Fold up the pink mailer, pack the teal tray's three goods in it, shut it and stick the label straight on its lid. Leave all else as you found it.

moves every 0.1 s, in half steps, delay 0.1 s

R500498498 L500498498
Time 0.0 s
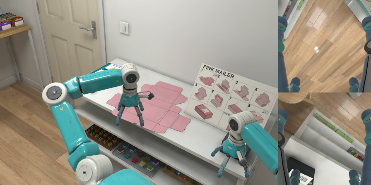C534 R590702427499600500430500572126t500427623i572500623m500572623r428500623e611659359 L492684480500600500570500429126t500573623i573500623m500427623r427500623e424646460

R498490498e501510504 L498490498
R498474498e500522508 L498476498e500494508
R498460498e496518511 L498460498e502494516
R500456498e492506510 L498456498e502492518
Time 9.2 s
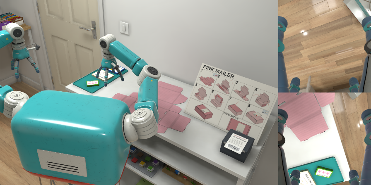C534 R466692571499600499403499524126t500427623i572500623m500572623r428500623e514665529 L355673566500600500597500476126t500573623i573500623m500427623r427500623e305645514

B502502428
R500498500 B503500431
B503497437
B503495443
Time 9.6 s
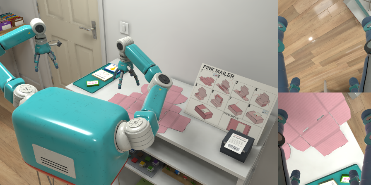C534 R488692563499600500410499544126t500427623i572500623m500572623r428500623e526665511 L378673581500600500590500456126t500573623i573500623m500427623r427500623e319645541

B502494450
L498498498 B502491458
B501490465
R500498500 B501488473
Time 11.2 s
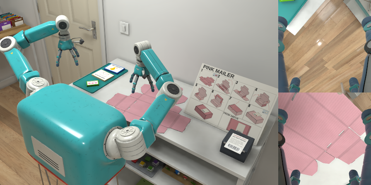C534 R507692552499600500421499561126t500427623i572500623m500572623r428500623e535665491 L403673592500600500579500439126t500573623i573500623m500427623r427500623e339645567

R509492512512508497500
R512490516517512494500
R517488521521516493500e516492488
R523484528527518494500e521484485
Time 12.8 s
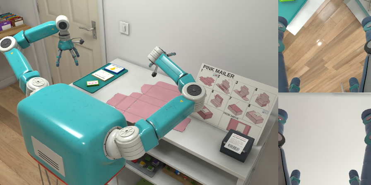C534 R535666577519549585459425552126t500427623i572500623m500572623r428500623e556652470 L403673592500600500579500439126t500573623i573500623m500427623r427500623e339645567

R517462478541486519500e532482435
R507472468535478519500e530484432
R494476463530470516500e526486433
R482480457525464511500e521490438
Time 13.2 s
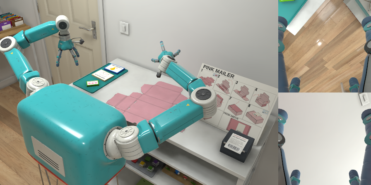C534 R538658572503523597467409523126t500427623i572500623m500572623r428500623e563648455 L403673592500600500579500439126t500573623i573500623m500427623r427500623e339645567

R469486452520456499500e516492445
R456492453519450485500e513498456
R446496453520446469500
R437504457523442448500
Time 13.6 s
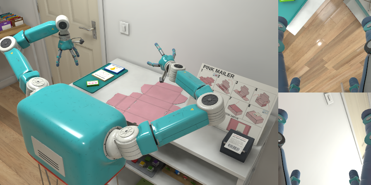C534 R530655562470509595459409496126t500427623i572500623m500572623r428500623e567646443 L403673591500600500579500439126t500573623i573500623m500427623r427500623e339645567

R436510463531440429500e502510502
R442520470535440418500e502518516
R453534476538444413500e499518525
R467542481540448415500e498516525
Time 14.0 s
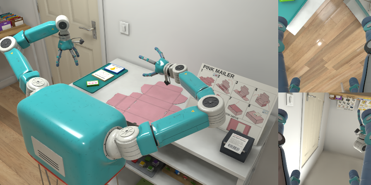C534 R516659554437515576430447452126t500427623i572500623m500572623r428500623e568648443 L403673592500600500579500439126t500573623i573500623m500427623r427500623e339645567

R478550484540448415500e496518528
R493556489535450418500e495518530
R506560490531452421500e495520530
R519564492528454426500e495522530
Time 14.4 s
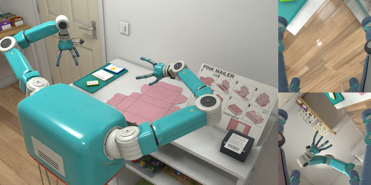C534 R513672551428540556443510419126t500427623i572500623m500572623r428500623e567652449 L403673592500600500579500439126t500573623i573500623m500427623r427500623e339645567

R531562493523458429500e494520528
R540558495518460434500e493514524
R544554496512462438500e493518524
R549550497509466442500e494518520
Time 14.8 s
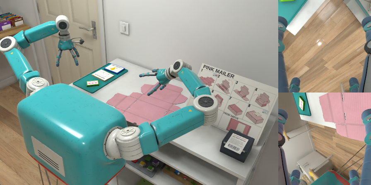C534 R521687549440567543487544411126t500427623i572500623m500572623r428500623e565656455 L403673592500600500579500439126t500573623i573500623m500427623r427500623e339645567

R552544496504470448500e494514518
R552536494501472452500e494514518
R548532495498476457500e494516518
R546526494498478464500e495514515
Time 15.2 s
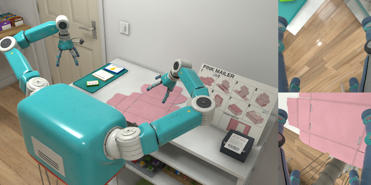C534 R533697548461586533526545414126t500427623i572500623m500572623r428500623e564660459 L403673592500600500579500439126t500573623i573500623m500427623r427500623e339645567

R541520493497482468500e496508511
R537516494496484472500e496506511
R532512495495488477500e498506509
R525510494494490483500e495508507
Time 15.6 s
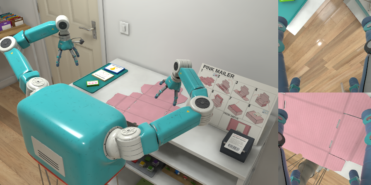C534 R542703547477594526546534418126t500427623i572500623m500572623r428500623e563662462 L403673592500600500579500439126t500573623i573500623m500427623r427500623e339645567

R520504496497492486500e497508505
R511502495498496490500
R505500497
hold
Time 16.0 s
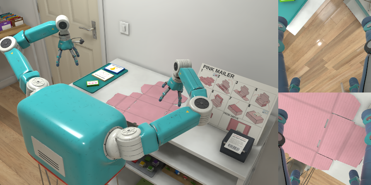C534 R546704546484596523553528420126t500427623i572500623m500572623r428500623e563664463 L403673592500600500579500439126t500573623i573500623m500427623r427500623e339645567

hold
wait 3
R498494498
hold
hold
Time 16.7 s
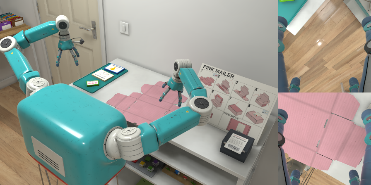C534 R546704546485596523553528420126t500427623i572500623m500572623r428500623e562664463 L403673592500600500579500439126t500573623i573500623m500427623r427500623e339645567

R500496498
hold
Rt500502500i499500500m500499500r501500500 L500498498t500498500i498500500m500502500r502500500
R500502502t500503501i495500502m500495502r505500502 L523512503501486496500t500497501i495500502m500505502r505500502
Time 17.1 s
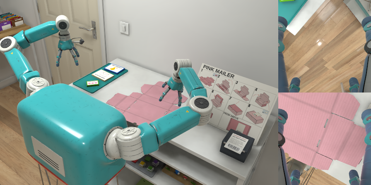C534 R546704546484596523553528420126t500427623i572500623m500572623r428500623e562663463 L403673592500600500579500439126t500573623i573500623m500427623r427500623e339645567

R504512507t500501500i499500500m500499500r501500500 L558532509501466487500t500499500i499500500m500501500r501500500
R509520512t500502501i496500501m500496501r504500501 L583546514502452483500t500497501i495500501m500505501r505500501
R509522514t500512503i483500504m500483504r517500504 L593552514504446481500t500488503i482500504m500518504r518500504
R507520513t500504499i498500499m500498499r502500499 L597556513505444478500t500496499i498500499m500502499r502500499
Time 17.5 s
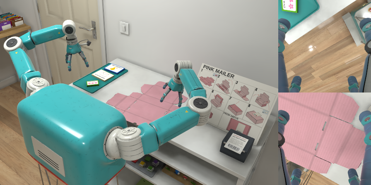C534 R548707548484596523553528420124t500431624i568500624m500568624r432500624e562665464 L417681594509600503592493463123t500569624i567500624m500433624r433500624e344647571

R507520513500498498500i501500498m500501498r499500498 L598556515505444478500i501500498m500499498r499500498
R509522514t500499498i504500497m500504497r496500497 L598554515503444479500t500501498i504500497m500496497r496500497
R509522514t500502499i499500498m500499498r501500498 L600554514503442479500t500498499i499500498m500501498r501500498
R509520514t500505500i497500499m500497499r503500499 L598556515503442479500t500495500i497500499m500503499r503500499e568524530
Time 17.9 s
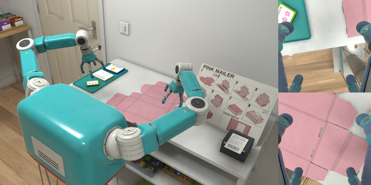C534 R550713551485596522554527420115t500435623i564500624m500564624r436500624e560667467 L440694598521597512598478504115t500564623i564500624m500436624r436500624e355653579

R509520514t500505500i496500500m500496500r504500500 L598556515505442478500t500494501i494500501m500506501r506500501
R509522512t500504500i495500500m500495500r505500500 L598554515505442478500t500485501i480500502m500520502r520500502
R507522513i495500500m500495500r505500500 L600554514503444479500t500498500i495500500m500505500r505500500
R509520514t500502500i495500500m500495500r505500500 L600554514504444481500t500501499i499500499m500501499r501500499
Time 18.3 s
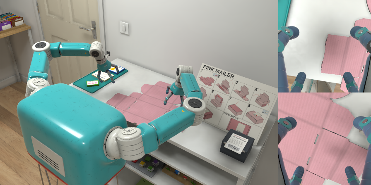C534 R552718555485596522554527420104t500441623i559500623m500559623r441500623e558670470 L462707602527593526582464544091t500553624i552500625m500448625r448500625e372659585

R507520515t500502500i495500500m500495500r505500500 L600556514504442481500t500503499i503500498m500497498r497500498
R507518511t500502500i496500500m500496500r504500500 L588550515504448481500t500498499i500500499m500500499r500500499
R506514509t500503500 L573540512505456485500t500495500i492500500m500508500r508500500
R503506505t500504500 L545522506504472491500t500498500i500500501m500500501r500500501
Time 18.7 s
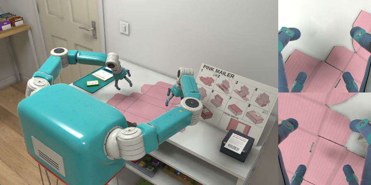C534 R554723558485596523554527420097t500443623i554500623m500554623r446500623e555673474 L483719606527588539553453570094t500555623i553500623m500447623r447500623e393669587

Ri494500500m500494500r506500500 L516506500t500499500i501500500m500498500r498500500
Rt500499500i499500500m500499500r501500500 L500498500502498498500i503500500m500497500r497500500
Rt500501500
R500498498t500501500i502500500m500502500r498500500
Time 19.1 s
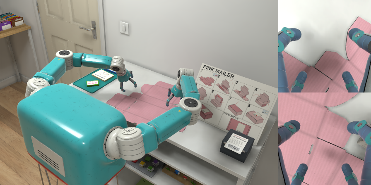C534 R554724559485596523554527420092t500446623i551500623m500551623r449500623e555673475 L487721607526587543545450574092t500553623i552500623m500448623r448500623e400671586

R506512507 L506510509
R513530520 L514530524
R514540524 L516540525
R510538516 L510538518
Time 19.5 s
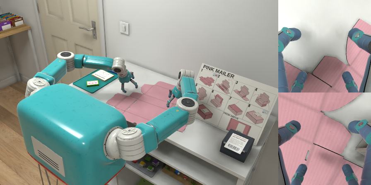C534 R556729561485596523554527420092t500447623i552500623m500552623r448500623e552675477 L489726610526587543545450574092t500553623i552500623m500448623r448500623e402674586

R505530505 L506530507
R502522500 L500524500
R500514500 L498520498m500498500
R500506502 Lm500495501
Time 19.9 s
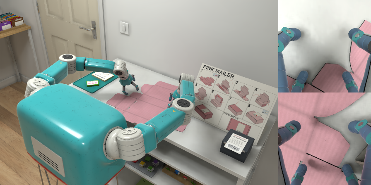C534 R557735563485596523554527420091t500447623i552500623m500552623r448500623e548679481 L490731611526587543545450574088t500553623i552500623m500452622r448500623e404677585

L500516502m500493501
Rm500501501 Lm500491501
Lm500490501
R498504498 L498508498m500489502
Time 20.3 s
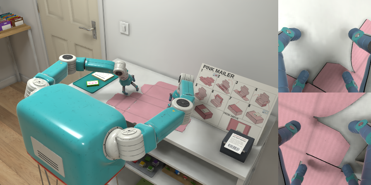C534 R557735563485596522554527420091t500447623i552500623m500552623r448500623e548679481 L490731611526587542545451574086t500553623i552500623m500453622r448500623e404677585

R494502493 L494498491m500487502
R487502480m500502501 L488496482502502500500m500485501
R478502466500504502500 L484498473m500484500
R474502457500506502500 L480500468500504500500m500485499
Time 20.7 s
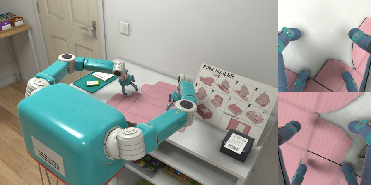C534 R556735560486596522554527420090t500447623i552500623m500551623r448500623e551678478 L488730609526587542546450574088t500553623i552500623m500451624r448500623e402677585

R473502455500506502500m500504500 L480502468500506500500m500485498
R471502453500508502500m500505500 L480504468500506500500e482492504
R468502450500508502500 L480504468500506500500m500486497e482492504
R468502450500508502500m500506500 L480504466500508500500m500485497e478502503
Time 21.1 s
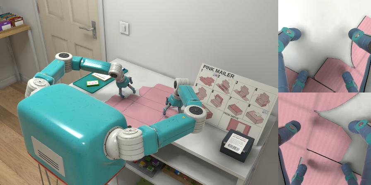C534 R550735551487596523550527417090t500447623i552500623m500551624r448500623e559679468 L485730603528587541549450572090t500553623i552500623m500449624r448500623e398676586

R470502451500508502500 L480504468500508500500e482504502
R474504457500506502500m500506499 L483504471500506500500m500486497
R477504464500504502500m500506499 L486504474500504500500
R484504475498504502500 L490504482
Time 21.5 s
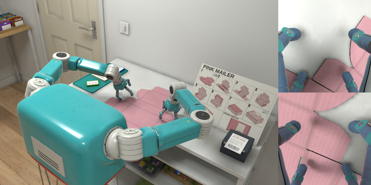C534 R544735542488596525546527416091t500447623i552500623m500551623r448500623e565678459 L482730597530586540552450569093t500553623i552500623m500446623r448500623e395675587

Rm500507500
hold
hold
R493480495503508503500t500501500i499500500m500505500r501500500 L500492500m500489499
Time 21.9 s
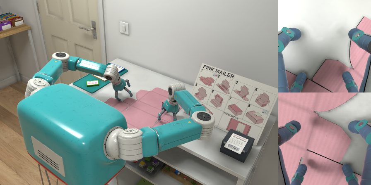C534 R543735540488596524545527415091t500447623i552500623m500552623r448500623e566678457 L481730595531586540553450569094t500553623i552500623m500446622r448500623e394675587

R484458493503518505500t500504500i497500500m500499500r503500500 L501478504500502500500
R471462488506530507500t500507500i491500500m500488500r509500500 L504468507501510496500m500493499
R459484481508542506500t500514499i480500498m500476498r520500498 L506466509500518490500m500505501
R454496480508546508500t500502500i497500500m500496500r503500500 L508472508497526486500m500510502
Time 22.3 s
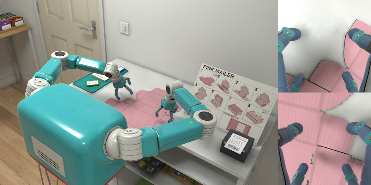C534 R538729538489595529528531409082t500453623i547500623m500548623r453500623e567675455 L482726597534586538555449566103t500553623i552500623m500436622r448500623e393673587

R452498480509548510500t500498500i501500500m500499500r499500500 L509478510498532484500m500510501
R452498480509548510500t500499501i504500501r496500501 L507482511498536482500
R454496480506548509500t500504500i498500500m500498500r502500500 L507486511498538482500m500503500
R454496480506548509500t500506499i491500499m500491499r509500499 L507486511498536480500
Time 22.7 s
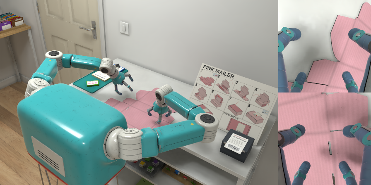C534 R529729534495593538492537407074t500455623i543500623m500543623r457500623e568676452 L485722599552582525564443552093t500553623i552500623m500446623r448500623e385673587

R452498480508548508500t500503500i497500500m500497500r503500500 L509488512499536480500
R450498481509548510500t500504500i495500500m500495500r505500500 L509490512501534477500
R452498480507546511500t500512498i485500497m500485497r515500497 L509492514503534477500
R452498480506546509500t500503500i499500500m500499500r501500500 L510494516505532476500
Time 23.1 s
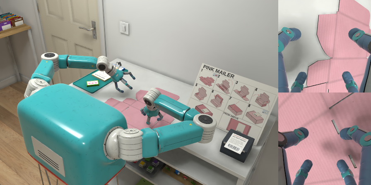C534 R519729530504590543458541419062t500461623i537500623m500537623r463500623e567679454 L487720601569572508566433534093t500553623i552500623m500447623r448500623e379676587

R455496482508548508500t500509499i488500498m500488498r512500498 L510496518505528476500
R452496480508548508500t500501501i502500501m500502501r498500501 L512500518506528474500
R452498480506548509500t500504499i493500499m500494499r507500499 L512500518508526473500
R452498480506548509500t500501501i501500502m500502502r499500502 L513502520508524473500
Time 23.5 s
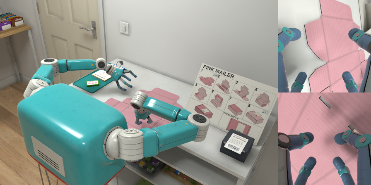C534 R509728526514588545430541442046t500469622i529500622m500529622r471500622e562685462 L490719605581558494558420518093t500553623i552500623m500447623r448500623e377684586

R453498482508548508500t500505499i494500499m500493499r506500499e462520548 L515504519510524473500
R453498482509548510500t500501501i500500501m500499501r500500501e460500550 L514506517510522473500
R453502482506546509500t500503500i494500499m500495499r506500499e461488552 L513506520510522473500
R459520483506540507500t500511496i484500494m500485494r516500494e462508541 L513506520510522473500
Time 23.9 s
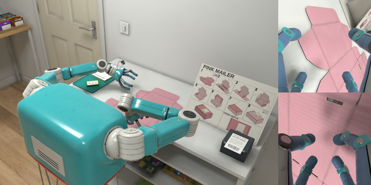C534 R499728522524587543411538474040t500472623i526500622m500526622r474500622e554688472 L494720609589541481542409503093t500553623i552500623m500447623r448500623e381697583

R470538486505532505500t500502500i498500500m500498500r502500500e468534524 L512504518509520475500
R484542491503518503500t500508497i490500496m500489496r510500496e479534509 L511502512508516480500
R493536497500506502500t500496503i508500504m500508504r492500504 L512500508507512484500
R498520498m500507503 L526498488504506491500
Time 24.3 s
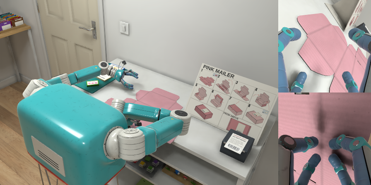C534 R494736520530587540407536493023t500480621i516500620m500516620r484500620e547692479 L496722612592526470526404493093t500553623i552500623m500447623r448500623e391705580

Rt500495502i510500503m500509503 L544496467
Ri507500502m500506502r496500501 L550498460500500500500
R500494500i506500501m500503501 L547498463
R509478510 L528498477
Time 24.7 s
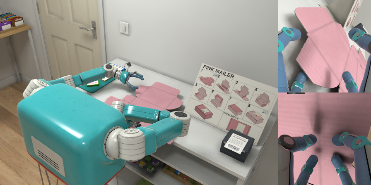C534 R493738520530587540407535492036t500475623i525500623m500525623r475500623e547694478 L506722606592524469523403492093t500553623i552500623m500447623r448500623e398706578

R517462523
R532466542i500500501
R544478560502500500500i498500500
R547492563505500497500
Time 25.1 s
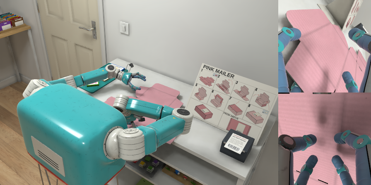C534 R499732527530587540407535492037t500475623i528500624m500526623r475500623e549690478 L508722604592524469523403492093t500553623i552500623m500447623r448500623e400707578

R542498556509500494500
R526500533m500499500
hold
L500496498
